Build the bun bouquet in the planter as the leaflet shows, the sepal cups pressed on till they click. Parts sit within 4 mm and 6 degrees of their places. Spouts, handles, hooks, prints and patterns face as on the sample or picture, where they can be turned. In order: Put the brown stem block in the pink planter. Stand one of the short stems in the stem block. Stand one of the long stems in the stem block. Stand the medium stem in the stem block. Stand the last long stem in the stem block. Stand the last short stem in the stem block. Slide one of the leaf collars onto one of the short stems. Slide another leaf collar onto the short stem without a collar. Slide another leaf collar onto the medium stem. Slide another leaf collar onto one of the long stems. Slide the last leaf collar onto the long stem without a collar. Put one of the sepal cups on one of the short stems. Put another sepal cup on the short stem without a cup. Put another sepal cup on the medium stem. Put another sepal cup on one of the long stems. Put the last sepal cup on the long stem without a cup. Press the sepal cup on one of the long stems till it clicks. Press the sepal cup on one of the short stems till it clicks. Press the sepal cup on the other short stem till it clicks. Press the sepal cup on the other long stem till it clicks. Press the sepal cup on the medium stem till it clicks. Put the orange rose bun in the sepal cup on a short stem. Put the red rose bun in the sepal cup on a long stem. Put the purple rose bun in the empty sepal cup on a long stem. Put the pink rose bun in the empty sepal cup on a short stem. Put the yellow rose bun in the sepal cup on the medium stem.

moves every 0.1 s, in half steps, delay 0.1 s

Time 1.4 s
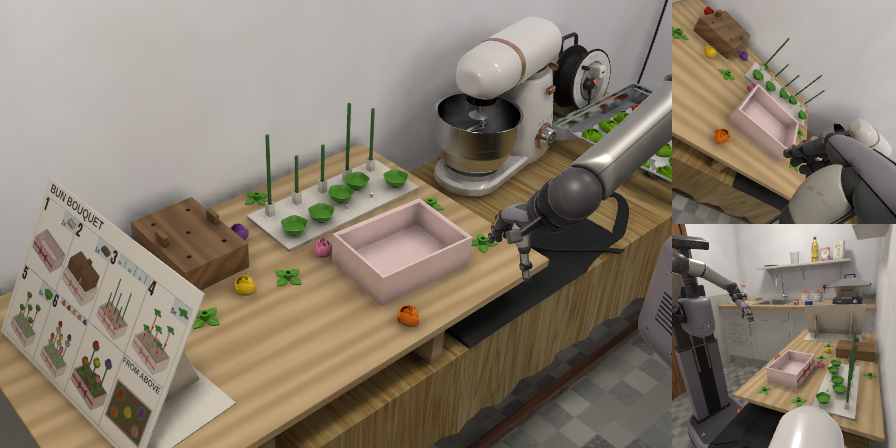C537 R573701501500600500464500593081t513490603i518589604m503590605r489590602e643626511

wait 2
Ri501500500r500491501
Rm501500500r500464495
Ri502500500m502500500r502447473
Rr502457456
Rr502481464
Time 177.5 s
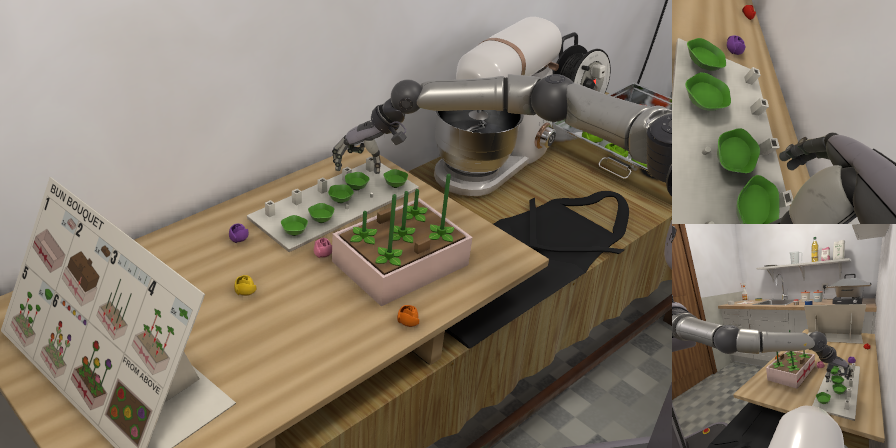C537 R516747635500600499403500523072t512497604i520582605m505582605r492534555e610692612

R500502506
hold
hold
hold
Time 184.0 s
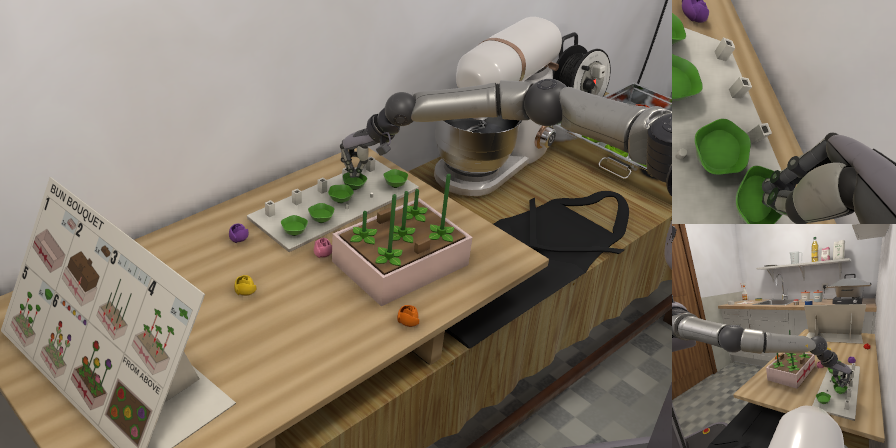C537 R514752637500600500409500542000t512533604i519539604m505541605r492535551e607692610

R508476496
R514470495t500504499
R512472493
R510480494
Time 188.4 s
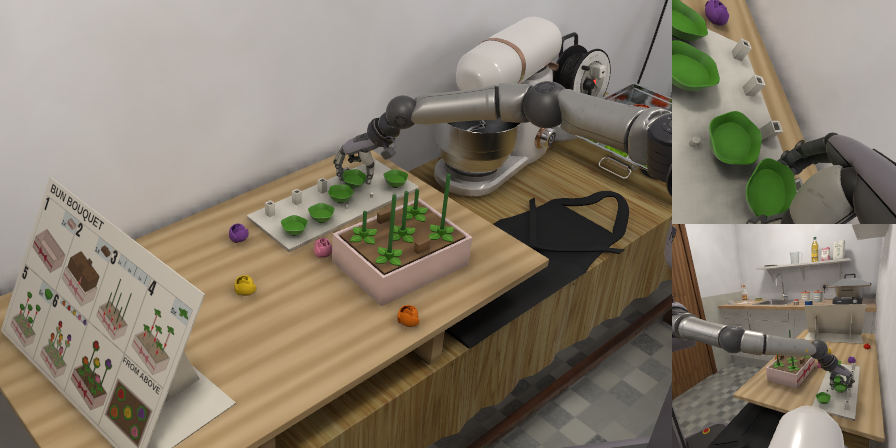C537 R515754636501600500406501534046t513507605i520566606m505565605r492534549e607692610

hold
hold
hold
Rr499501499
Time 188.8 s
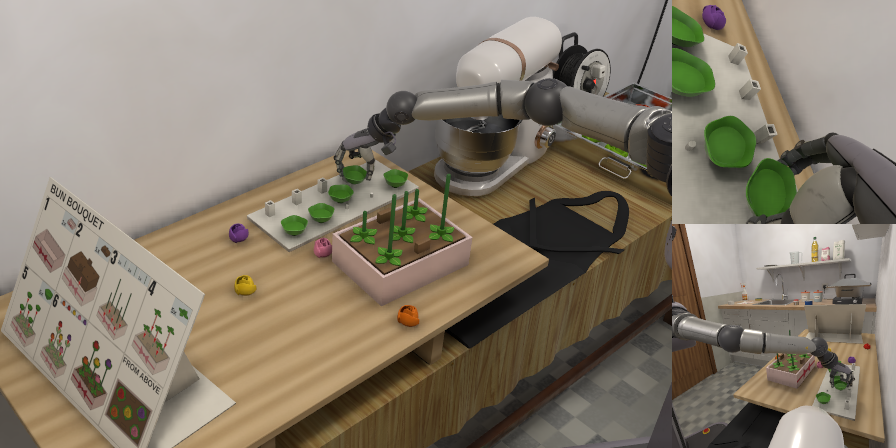C537 R515752636501600500406501534046t513507605i520566606m505565605r491535547e608692610

hold
R504492494500502500500
R511486482500504500500
R526470465498508500500
R543454442496514498500e558480541
R556436423496520498500
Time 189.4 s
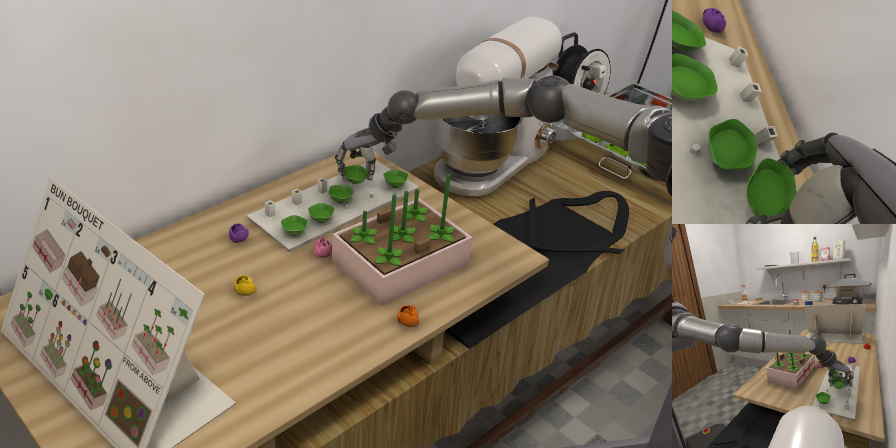C537 R517750633501600499407501536046t513507605i520566606m505565605r491536547e612689614

R564426409494522496500
R567420403494524496500
R569420401494524496500
R569420401494526496500
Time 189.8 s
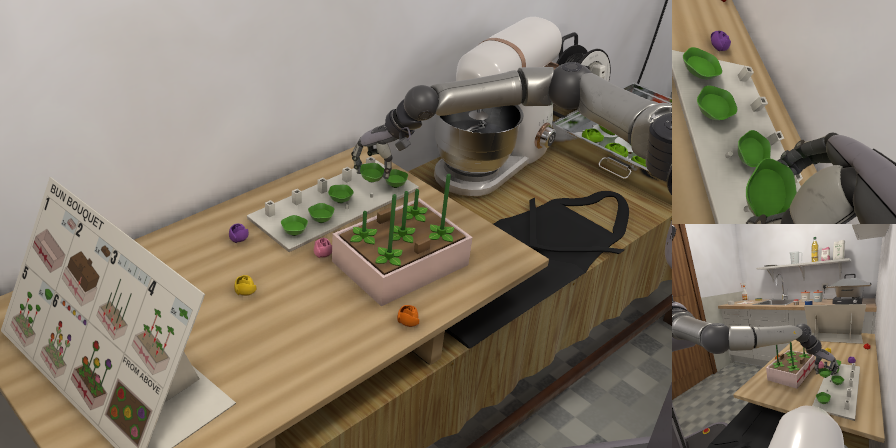C537 R527739619502600496412504547046t513507605i520566606m505565605r491536547e622685620

R569420401494526496500
R569420401492526494500
R569424403492524494500
R560434415494520494500
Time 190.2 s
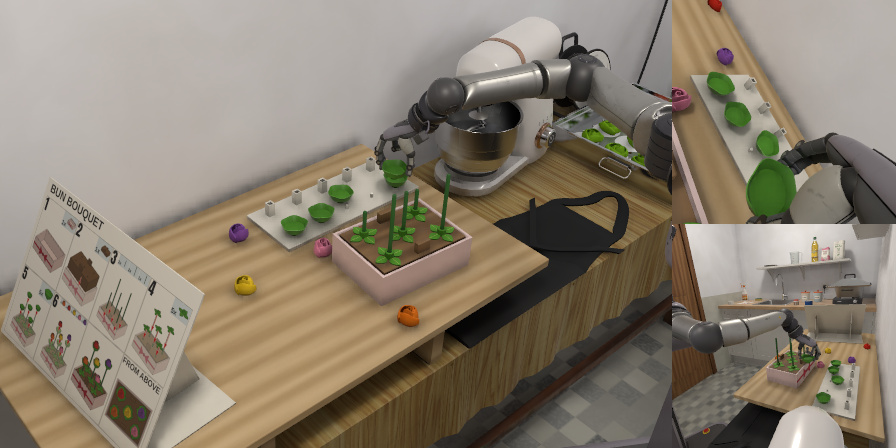C537 R538726604504600492419507559046t513507605i520566606m505565605r491536547e626683621

R547448432494516496500
R530464455
R517480475498506498500
hold
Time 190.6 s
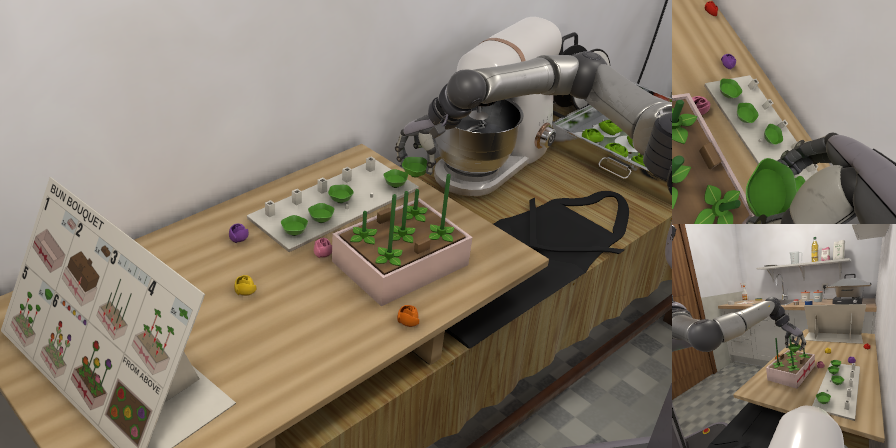C537 R545718594504599489425510565046t513507605i520566606m505565605r491536547e626682621

hold
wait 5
R498500498
hold
hold
